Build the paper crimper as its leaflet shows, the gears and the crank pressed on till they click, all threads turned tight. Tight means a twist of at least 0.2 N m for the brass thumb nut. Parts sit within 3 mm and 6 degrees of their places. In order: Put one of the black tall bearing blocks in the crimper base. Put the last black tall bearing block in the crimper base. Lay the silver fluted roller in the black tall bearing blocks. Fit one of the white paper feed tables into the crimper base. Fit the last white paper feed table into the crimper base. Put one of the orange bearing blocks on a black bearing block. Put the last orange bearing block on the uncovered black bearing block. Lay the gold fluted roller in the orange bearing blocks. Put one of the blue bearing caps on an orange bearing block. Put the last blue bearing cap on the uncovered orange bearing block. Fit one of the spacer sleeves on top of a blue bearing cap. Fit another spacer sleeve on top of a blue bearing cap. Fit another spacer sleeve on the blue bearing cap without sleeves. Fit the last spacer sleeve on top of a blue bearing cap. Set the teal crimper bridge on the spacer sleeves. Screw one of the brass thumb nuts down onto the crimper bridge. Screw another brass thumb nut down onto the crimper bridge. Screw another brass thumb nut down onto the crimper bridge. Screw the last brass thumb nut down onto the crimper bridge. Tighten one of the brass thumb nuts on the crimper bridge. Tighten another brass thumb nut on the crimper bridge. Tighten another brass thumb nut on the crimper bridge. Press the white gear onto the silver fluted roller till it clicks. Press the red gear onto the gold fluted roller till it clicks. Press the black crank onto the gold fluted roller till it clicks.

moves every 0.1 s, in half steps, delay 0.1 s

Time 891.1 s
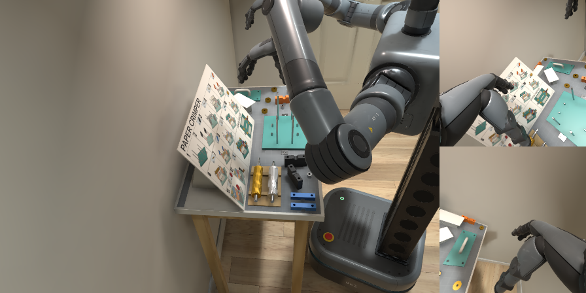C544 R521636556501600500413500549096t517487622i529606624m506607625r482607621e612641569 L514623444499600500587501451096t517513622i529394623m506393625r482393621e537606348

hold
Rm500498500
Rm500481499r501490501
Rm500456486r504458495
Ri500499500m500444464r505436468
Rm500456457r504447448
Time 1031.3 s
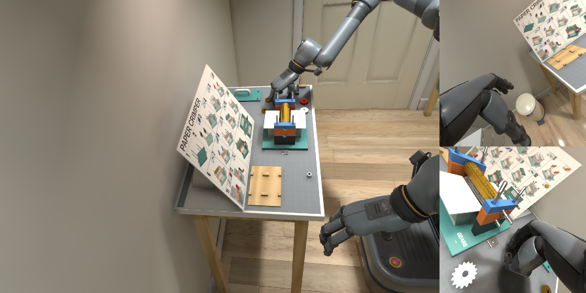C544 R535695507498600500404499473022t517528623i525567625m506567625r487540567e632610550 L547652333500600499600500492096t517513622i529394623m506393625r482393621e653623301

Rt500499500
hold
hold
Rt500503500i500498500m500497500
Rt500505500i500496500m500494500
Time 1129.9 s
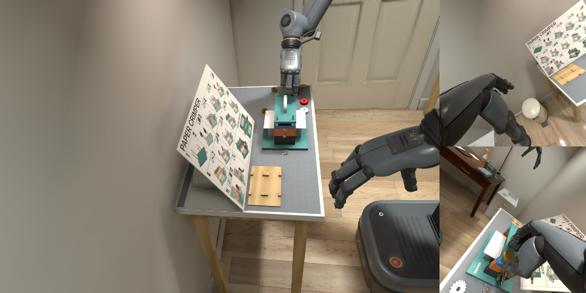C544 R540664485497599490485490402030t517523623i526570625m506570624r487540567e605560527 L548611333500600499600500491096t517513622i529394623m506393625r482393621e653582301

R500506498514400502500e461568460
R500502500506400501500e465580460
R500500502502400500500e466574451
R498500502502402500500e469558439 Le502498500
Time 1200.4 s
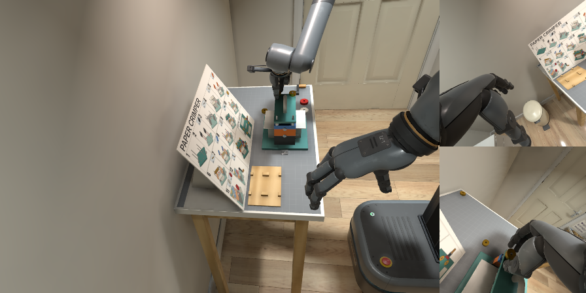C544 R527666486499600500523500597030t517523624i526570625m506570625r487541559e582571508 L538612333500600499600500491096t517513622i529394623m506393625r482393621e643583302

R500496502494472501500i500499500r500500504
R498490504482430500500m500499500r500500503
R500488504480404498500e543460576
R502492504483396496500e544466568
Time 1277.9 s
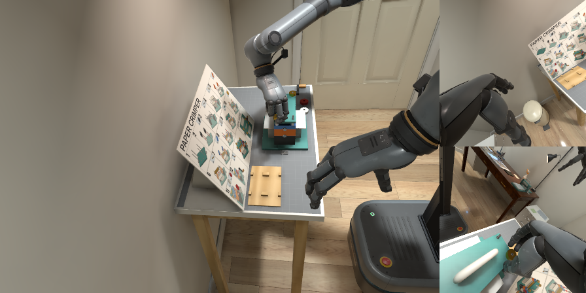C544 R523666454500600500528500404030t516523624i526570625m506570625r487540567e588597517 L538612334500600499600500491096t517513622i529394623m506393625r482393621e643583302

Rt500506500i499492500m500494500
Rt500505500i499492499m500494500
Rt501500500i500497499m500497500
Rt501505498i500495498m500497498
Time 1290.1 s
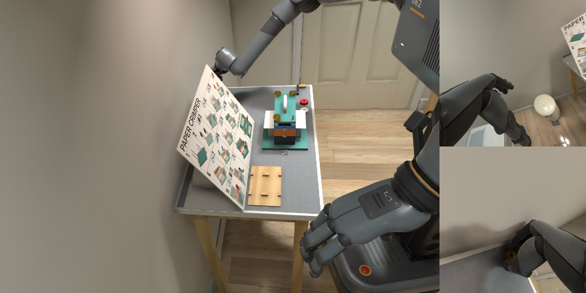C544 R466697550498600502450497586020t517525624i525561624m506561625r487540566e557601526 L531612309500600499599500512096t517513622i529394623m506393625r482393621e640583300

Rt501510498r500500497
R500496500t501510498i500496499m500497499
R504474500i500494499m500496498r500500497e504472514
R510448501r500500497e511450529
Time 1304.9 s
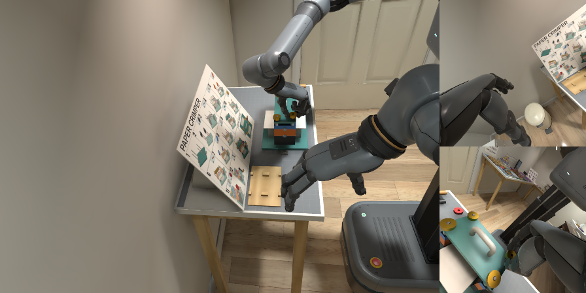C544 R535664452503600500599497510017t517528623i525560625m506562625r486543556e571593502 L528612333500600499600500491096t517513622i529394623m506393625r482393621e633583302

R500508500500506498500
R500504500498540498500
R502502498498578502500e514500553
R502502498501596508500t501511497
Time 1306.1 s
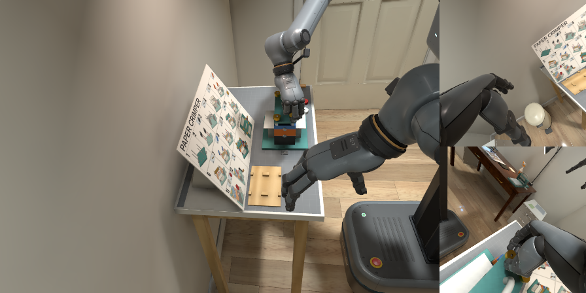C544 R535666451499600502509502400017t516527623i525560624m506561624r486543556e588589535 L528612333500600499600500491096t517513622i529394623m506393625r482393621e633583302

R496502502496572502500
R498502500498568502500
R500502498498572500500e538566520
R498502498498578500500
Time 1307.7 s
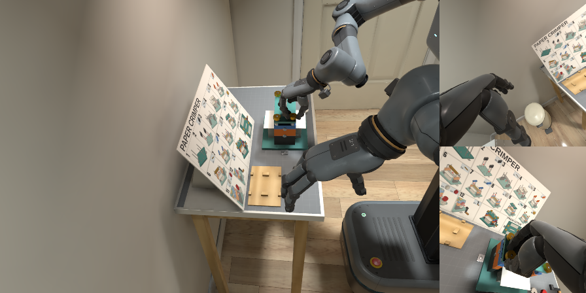C544 R535666452497600502410497544017t516527623i525560624m506561625r486543556e594621524 L528612333500600499600500491096t517513622i529394623m506393625r482393621e633583302

Rt502506499i500496499m500498499
Rt499500500i500500501m500501500
Rt500499500i500501500
Rt500498500i500502500m500502500
R500502500t500498500i500502499m500502500
Rt500497500i500503500m500503500
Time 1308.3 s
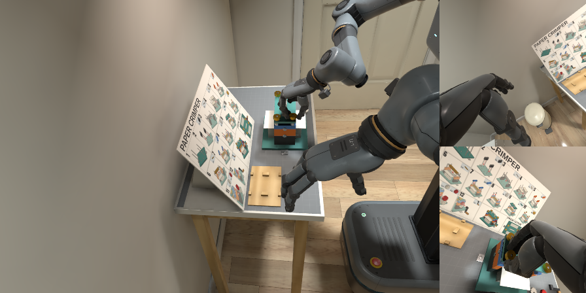C544 R535666452498600502410497544021t516524623i525562625m506563625r486543556e594621524 L528612333500600499600500491096t517513622i529394623m506393625r482393621e633583302

Rt500496500i501508500m500507500r500498504
Rt501498500r500497506
Rt501500500r500498507
Rt501502500r500499506
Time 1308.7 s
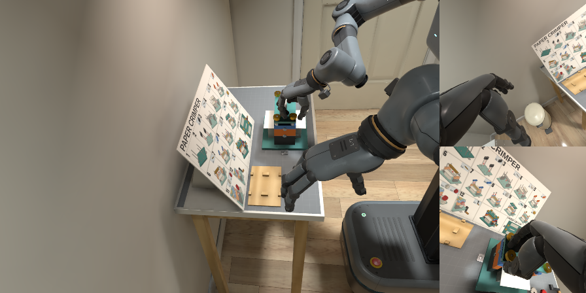C544 R535666452498600502410497544031t516522623i526569625m506570625r487540562e594621524 L528612333500600499600500491096t517513622i529394623m506393625r482393621e633583302

R500498500498476498500r500500505
R502494500498436496500e519456558
R504494502497406494500
R504496502498396496500
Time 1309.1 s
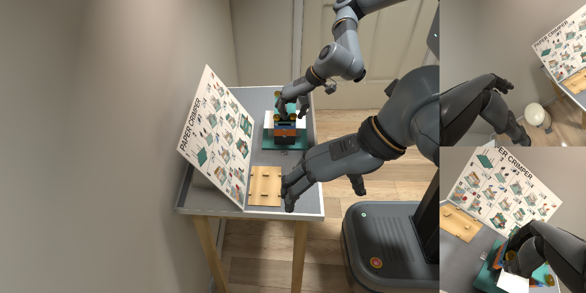C544 R535665451499600501401499515030t517524623i526570625m506570625r487540566e596617529 L528612333500600500600500491096t517513622i529394623m506393625r482393621e633583302

R502498502498396500500e527430559
R502498500498396500500
R500498500500400500500
R500500502500410500500
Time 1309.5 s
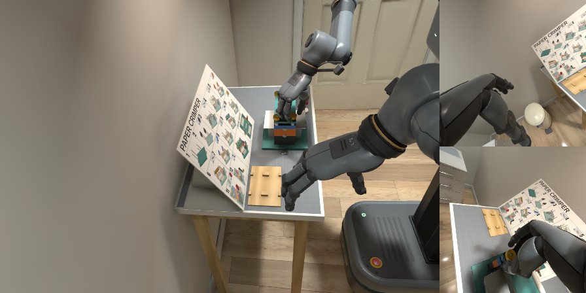C544 R535665452500600501424501435030t517524623i526570625m506570625r487540567e600599543 L528612334500600499600500491096t517513622i529394623m506393625r482393621e633583302

R500498502498418498500
R498498504500422498500
R496498502500422500500
R500496498504418500500
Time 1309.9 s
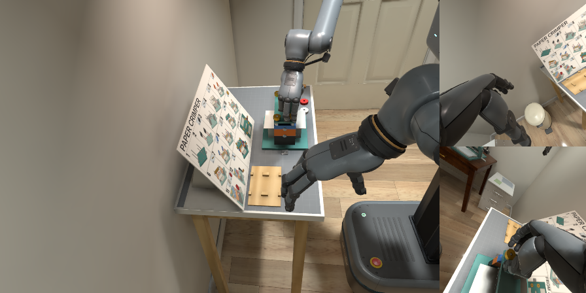C544 R535665452500600501473501404030t517524623i526570625m506570625r487540567e593587540 L528612333500600499600500491096t517513622i529394623m506393625r482393621e633583302

R501492494518410500500
R503490494526400501500
R502492498518396502500
R502498502506396499500e455510437
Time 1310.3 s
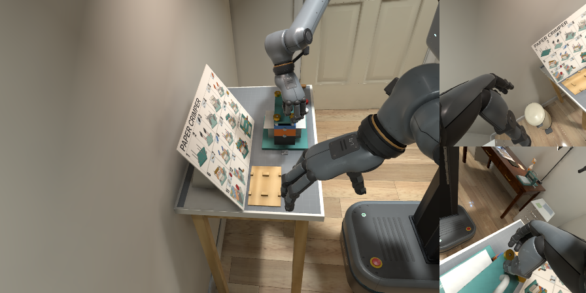C544 R535664452493599512543514411030t517524623i526570625m506570625r487540567e583589528 L528612333500600499600500491096t517513622i529394623m506393625r482393621e633583302

R500502504495396492500
R498506504490394485500
R496510504492394483500e462520414
R496510502496408484500e466510415
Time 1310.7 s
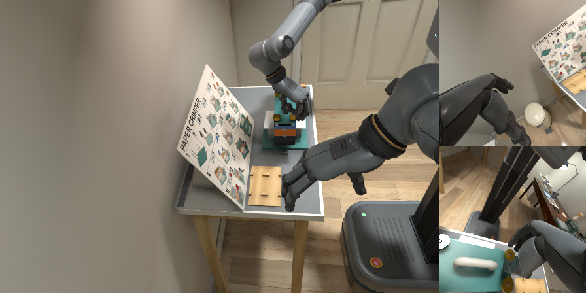C544 R535665452495600502590506457030t517524623i526570625m506570625r487540567e577592517 L528612334500600499600500491096t517513622i529394623m506393625r482393621e633583302

R498506500501448490500
hold
R502500502502498500500
hold
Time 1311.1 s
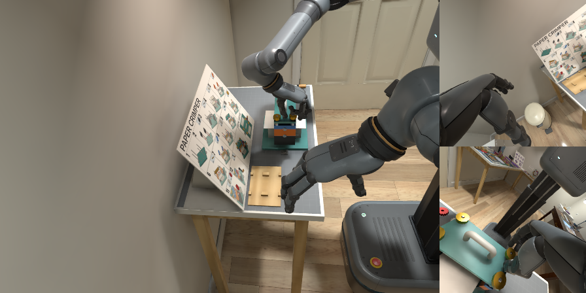C544 R535666452500600500599500488030t517524623i526570625m506570625r487540567e573593506 L528612333500600500600500491096t517513622i529394623m506393625r482393621e633583302

Rt500503500i500496500m500496500
R500500500500500500500t500505500i500495500m500495500
Ri500495500m500495500
Rt500504500i500495500m500495500
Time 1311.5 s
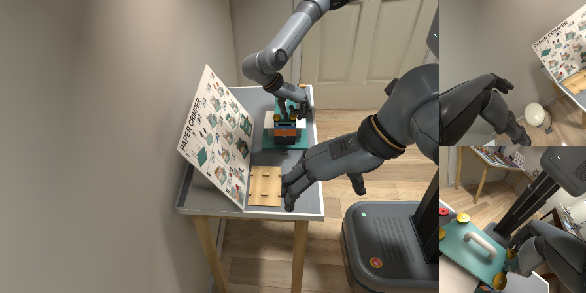C544 R535666452500600500599500489022t517527623i525566625m506566625r487540567e573593506 L528612333500600499600500491096t517513622i529394623m506393625r482393621e633583302

Rt500503500i499495500m500495500
Rt500499500i500499500m500495500
Rt500503499i500498499m500499499
Rt501509498i500496498m500497498r500500498
Rt501512497i500495498r500500497
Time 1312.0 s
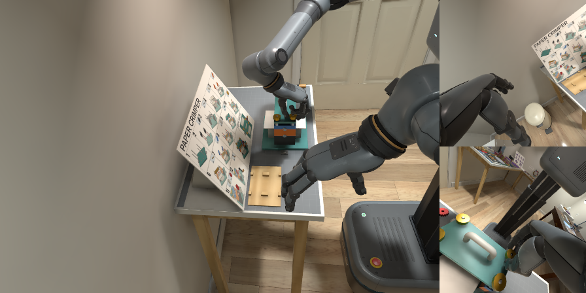C544 R535666452500600500599500489020t517527624i525564625m506563625r487540567e573593506 L528612333500600499600500491096t517513622i529394623m506393625r482393621e633583302

Rt501509498
R500500500500512502500m500496498r500500497
R504500502501550506500r500500497
R506500503503588508500i500495499e531496577
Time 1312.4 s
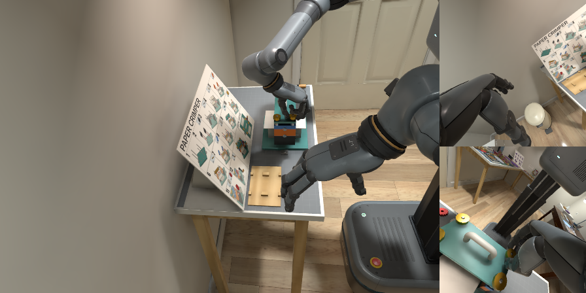C544 R535666452500600500599500485018t516529623i525564624m506563624r487541563e573593507 L528612333500600499600500491096t517513622i529394623m506393625r482393621e633583302

R504500502503602508500t501509498m500496499r500500497
R504500502503604506500t502511497i500495499m500495499e543486582
R502500500502604504500t502513497i500494499r500501497
R502500500498604500500t503513497m500494498
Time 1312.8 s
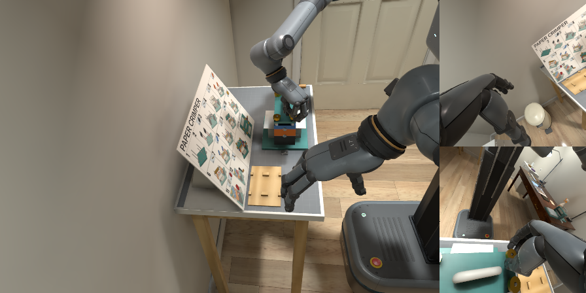C544 R535666452496600505566506425018t516529623i525563624m506563624r487541560e580592523 L528612333500600499600500491096t517513622i529394623m506393625r482393621e633583302

R500500502492604499500r500501498e552480567
R500502504488600499500r500501498
R500502504490590499500
R502502502494578501500
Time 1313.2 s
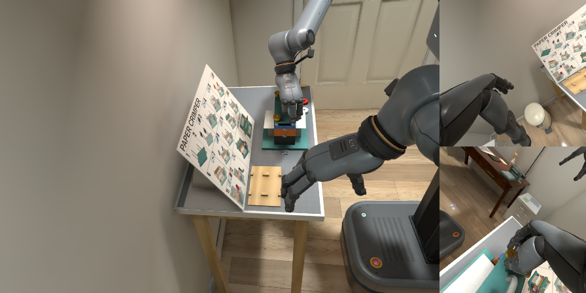C544 R535666452500600502488502401017t517530623i525564625m506563625r487542557e592587539 L528612333500600500600500491096t517513622i529394623m506393625r482393621e633583302

R502502500498572500500e533514526
R502502500498572500500
R502500500500574502500
R502500500500582502500
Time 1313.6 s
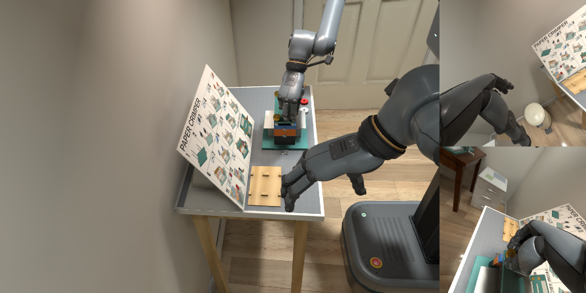C544 R535666452501600500438501421017t517530623i525564625m506564625r486542556e599593543 L528612333500600499600500491096t517513622i529394623m506393625r482393621e633583302

R500502498500594502500
R500502498500602502500
R498500500500604502500e481570454
R498500500500604500500
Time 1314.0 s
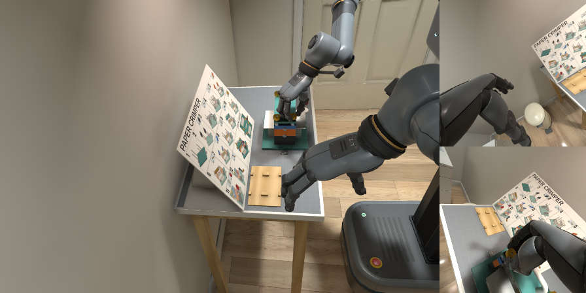C544 R536666452501600500405501470017t517530623i525564625m506564625r486542556e600606540 L528612334500600499600500491096t517513622i529394623m506393625r482393621e633583302

R498500500502606500500
R498500500504582502500e468546433
R500500500504540502500
R500500502502512500500
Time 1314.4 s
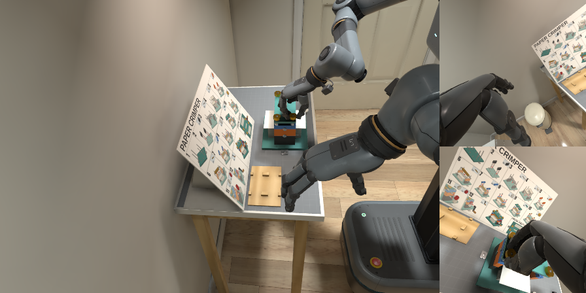C544 R535666452500600500409500542017t517530623i525564625m506563625r486542556e593618526 L528612333500600499600500491096t517513622i529394623m506393625r482393621e633583302

hold
hold
hold
Rt500509497i500494498m500496498
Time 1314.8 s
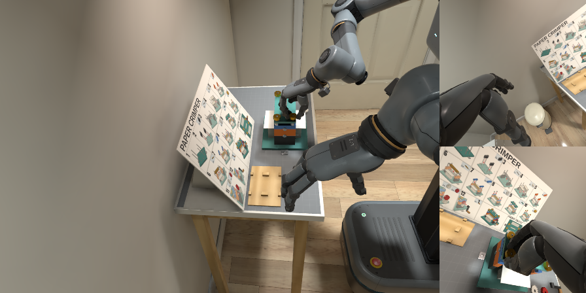C544 R535666452500600500410500544017t518530623i525564625m506563625r486542556e593619525 L528612333500600499600500491096t517513622i529394623m506393625r482393621e633583302

Rt500503499i500498499m500498499
Rt500499500i500501500m500501500
Rt500499500i500502500m500502500
Rt500499500i500502500m500502500
Rt500498500i500503500m500503500
Rt500495500i501506500m500505500r500499502
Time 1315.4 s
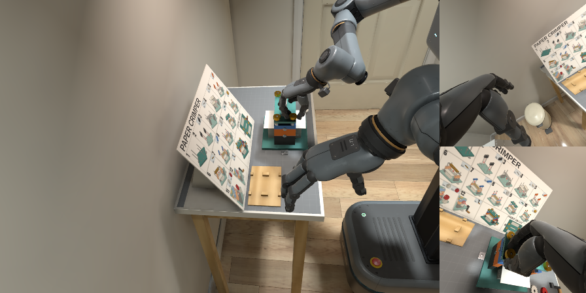C544 R535666452500600500410500544021t517527624i525566625m506565624r486542556e593619525 L528612333500600499600500491096t517513622i529394623m506393625r482393621e633583302

Ri500505500r500499505
Rt500497500i500503500r500498506
Rr500498506
R500498500500492500500i500499500m500501500r500499505
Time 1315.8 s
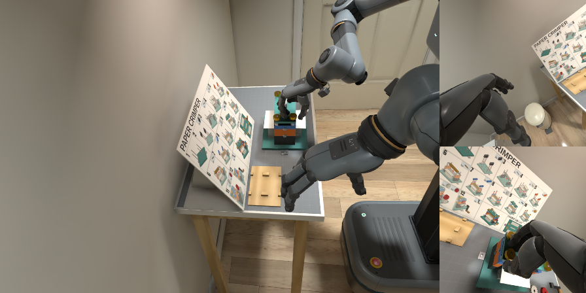C544 R535666452500600500410500544030t517523624i526571625m506569624r487540562e593619525 L528612333500600499600500491096t517513622i529394623m506393625r482393621e633583302

R500498500500456500500r500500504
R500496500500418500500
R502496502500400500500e532438571
R504496502498396500500
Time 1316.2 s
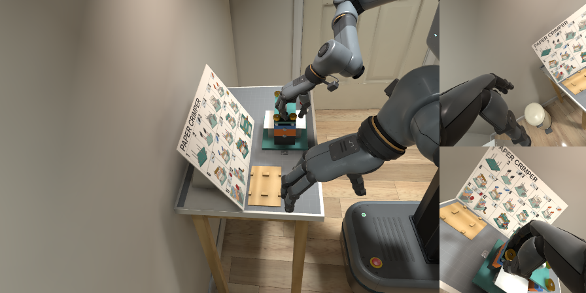C544 R535666452501600501400500505030t517523624i526570625m506570624r487540566e596614532 L528612333500600500600500491096t517513622i529394623m506393625r482393621e633583302

R504498500498396500500
R502498500498398500500e506422532
R500498500498406498500
R498498502498416500500
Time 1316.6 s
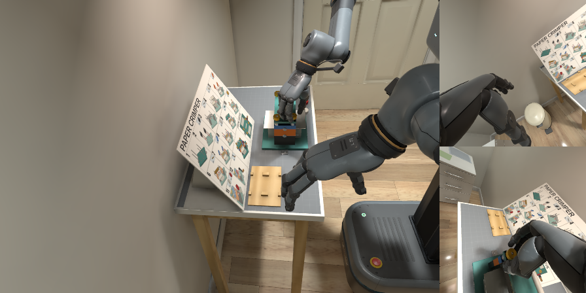C544 R536666452500600501424501435030t517523624i526570625m506570624r487540566e600599543 L528612334500600499600500491096t517513622i529394623m506393625r482393621e633583302

R498498500498422500500
R498498502500426500500
R498496500502428500500e467482474
R502496498508422499500
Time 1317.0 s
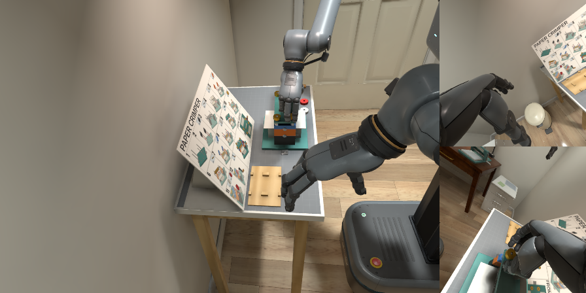C544 R535665453499600501471501404030t517523624i526570625m506570624r487540566e594585540 L528612333500600499600500491096t517513622i529394623m506393625r482393621e633583302

R503492494520410498500
R501490494524400501500
R502492498516396502500
R502498502504394498500
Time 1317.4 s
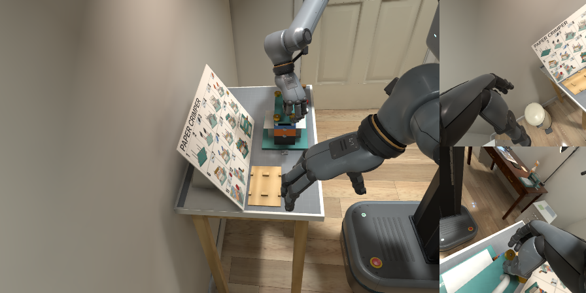C544 R536664452494599512537513408030t517523624i526570625m506570624r487540566e585587531 L528612334500600499600500491096t517513622i529394623m506393625r482393621e633583302

R500502504493394491500
R496506504490396485500e459518420
R496512504494396485500
R496510500496416486500
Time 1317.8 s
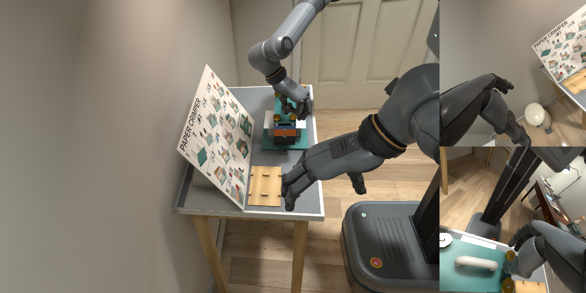C544 R535665452495600502592505460030t517523624i526570625m506570624r487540566e576591517 L528611334500600499600500491096t517513622i529394623m506393625r482393621e633583302

R498506500499456492500
hold
hold
R502500502502500500500
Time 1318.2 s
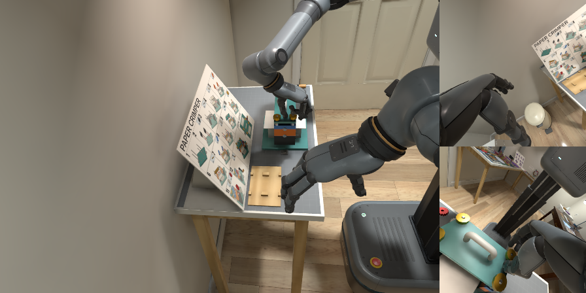C544 R535666452500600500599500488030t517523624i526570625m506570624r487540566e573593507 L528612333500600499600500491096t517513622i529394623m506393625r482393621e633583302

R500500500
hold
Rt500505500i499494500m500495500
hold
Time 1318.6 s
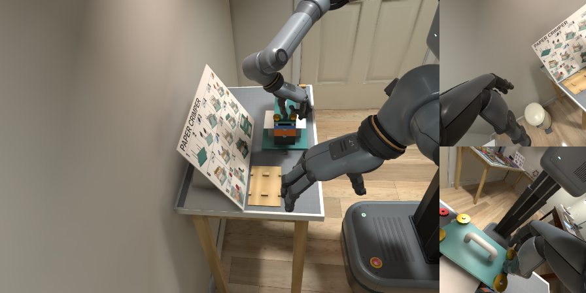C544 R535666452501600500599500489029t517524624i526569625m506570625r487540566e573593507 L528612333500600499600500491096t517513622i529394623m506393625r482393621e633583302

Ri499494500m500495500
Rt499504500i499494500m500495500
Rt500499500i499494500m500495500
Ri499493500m500498500
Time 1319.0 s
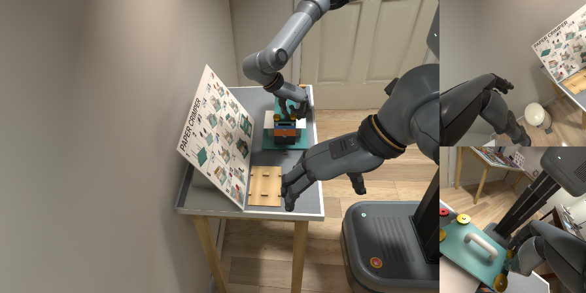C544 R535666452500600500599500489019t517527624i525562625m506564625r487540566e573593507 L528612333500600499600500491096t517513622i529394623m506393625r482393621e633583302

Rt500504499i500497499
Rt501511498i500496498m500497498r500500498
Rt501516496i500495497m500495497r500500497
Rt501510497i500496498m500497498
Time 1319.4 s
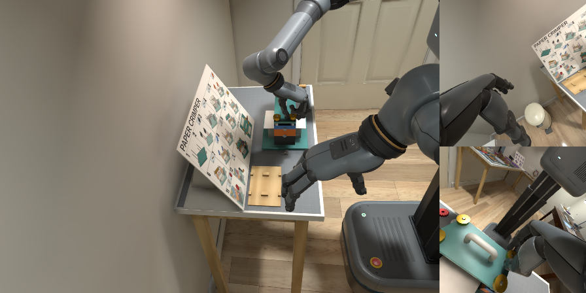C544 R536666453500600500599500488017t517528624i525561625m506563625r487540565e573593507 L528612334500600499600500491096t517513622i529394623m506393625r482393621e633583302

R500500498500520502500t500508498m500496499r500500497
R502500496501560506500r500500497e513494543
R501500494503590508500t500508498i500494498
R500500496505602508500t500510498m500495498r500500497
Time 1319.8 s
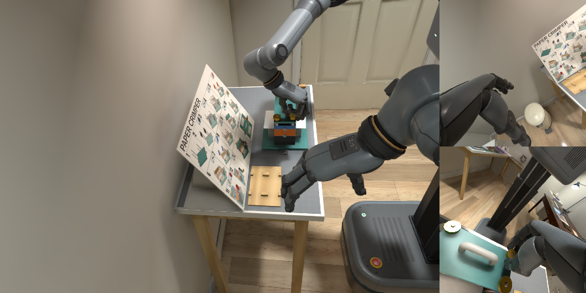C544 R535666452498600502592503461017t517529623i525562625m506564625r487540562e574593511 L528612333500600499600500491096t517513622i529394623m506393625r482393621e633583302

R500500496503604508500t501511497i499493498m500494498e539486576
R498500496500604504500t501512497r500501497
R496500496496606500500
R496500500490606499500r500501498e552476567
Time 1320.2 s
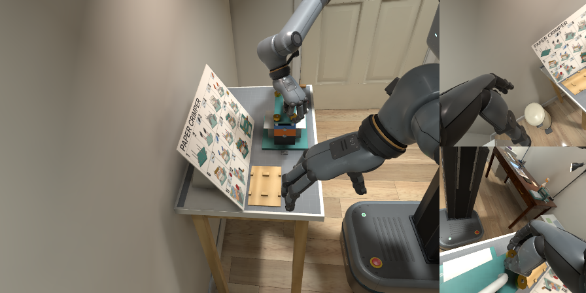C544 R536666452498600507538507408017t517529623i525561625m506563624r487541558e582590527 L528612333500600499600500491096t517513622i529394623m506393625r482393621e633583302

R496500502488598501500r500501499
R496500502492584501500
R496500500496576500500e531496529
R496500500498572500500
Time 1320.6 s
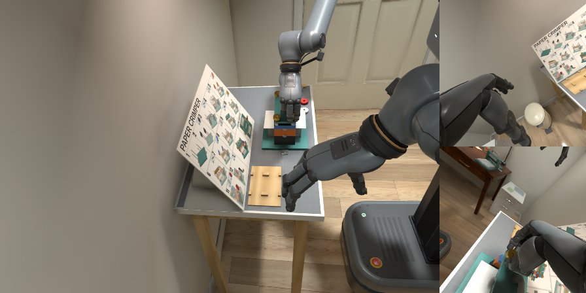C544 R535666452501600501465501406016t518529623i525561625m506563625r487542557e593585540 L528612333500600499600500491096t517513622i529394623m506393625r482393621e633583302

R498500500498572500500
R498500500500574502500
R498500500500584502500
R496500500500596502500
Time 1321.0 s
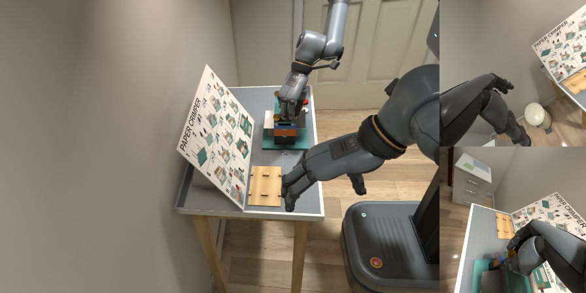C544 R535666451501600501420501440016t517529623i525561625m506563625r487542557e599597542 L528612333500600499600500491096t517513622i529394623m506393625r482393621e633583302

R496500502500604502500 L500500502
R496500502500606502500
R496500502500604502500e469564437
R498500502500602500500
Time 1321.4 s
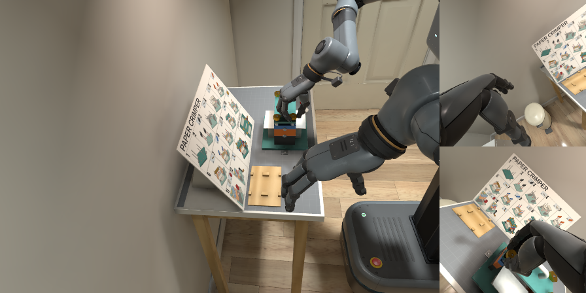C544 R535666451500600500400500503016t517529623i525561625m506563625r487542557e597609536 L528612333500600499600500491096t517513622i529394623m506393625r482393621e633583302

R500500502502574500500 L500500500
R500500502502532500500
L502498500
R502498502
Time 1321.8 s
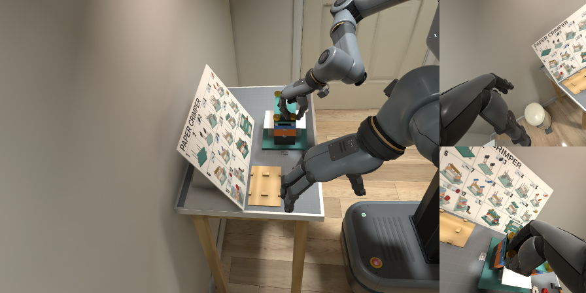C544 R535666451500600500410500544016t517529623i525561625m506563625r487542557e593618525 L528612333500600499600500491096t517513622i529394623m506393625r482393621e633583302

Rt500511497i500495498r500501499
Rt500505499i500497499m500497499
Rt500499500i500501500m500501500r500499500
Rr500499501
Rt500498500i500502500m500502500
Rt500498500i500502500m500502500
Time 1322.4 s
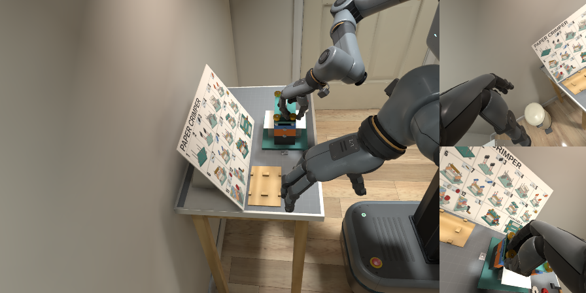C544 R535666451500600500410500544021t517527623i525563625m506565625r487542557e592618525 L528612333500600499600500491096t517513622i529394623m506393625r482393621e633583302

Rt500496500i500503500m500504500
Rt500495500i501508500m500505500r500499504
Rt500498500i501506500m500503500r500499505
Rr500498506
Rr500499506
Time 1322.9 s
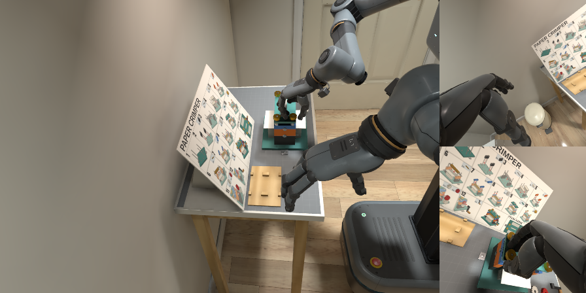C544 R535666452500600500410500544030t517523623i526570625m506570625r487541561e593618525 L528612333500600499600500491096t517513622i529394623m506393625r482393621e633583302

R500498500500470500500r500500504e507476527
R500496500500428500500
R502496502500402500500r500500501
R504498502500396500500r500500501e534436569
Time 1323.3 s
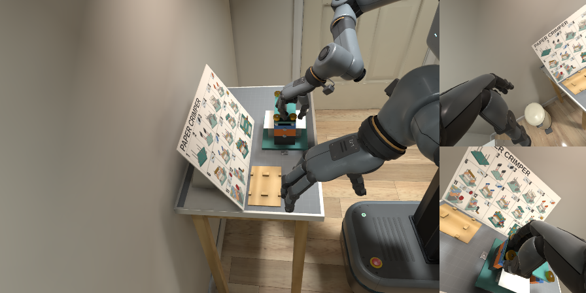C544 R535666451500600500402500521030t517524623i526570625m506570625r487540566e594613531 L528612333500600500600500491096t517513622i529394623m506393625r482393621e633583302

R502498502498394500500
R502498500498394500500
R500498500498404500500
R500498500498414500500
